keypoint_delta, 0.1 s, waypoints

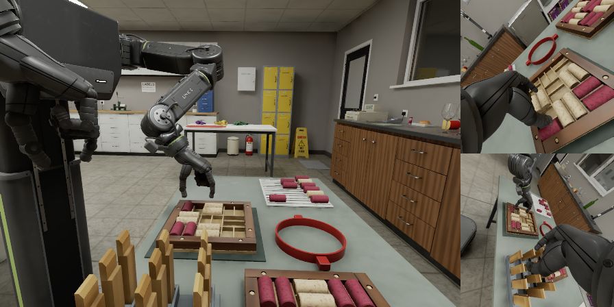R -182 59 253, 0 100 1, 64 -1 77, 15, tips 12 20 104, 13 60 105, 5 36 62, -9 34 55, -18 32 50. L -77 223 554, 0 100 0, -100 0 1, 36, tips 13 -6 105, 12 -73 106, 5 -36 62, -8 -34 54, -18 -32 48. Base. Camera 301, 0 21 98, 100 -2 0

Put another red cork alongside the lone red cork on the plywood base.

R500500501504500503498500496t500501500i500499500m500500500r500500500l501500499 L595490590507501501498501501t500500500i500501500m500500500r500500501l500499502 B500500500
